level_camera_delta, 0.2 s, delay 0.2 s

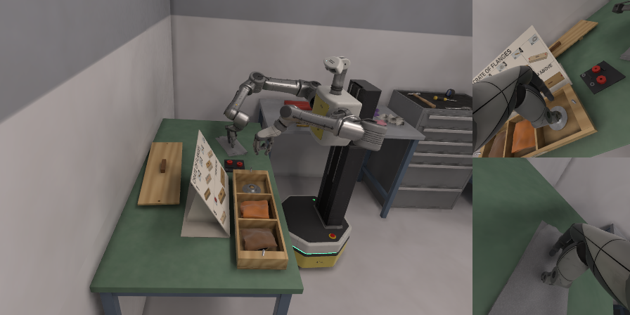R 27 849 1608, 0 100 0, -33 1 94, 24, tips 14 23 134, 16 78 135, 7 47 80, -11 43 71. L 169 683 1221, 0 100 -1, 100 0 10, 14, tips 15 -29 134, 16 -72 135, 7 -47 80, -11 -43 71. Base. Camera 866, 4 51 86, 100 -7 0

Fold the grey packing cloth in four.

R500503500500500500493t501505500i499497500m500500500r500500500 L500500500500500500501t500500500i500501500m500500500r500500500 B500500500
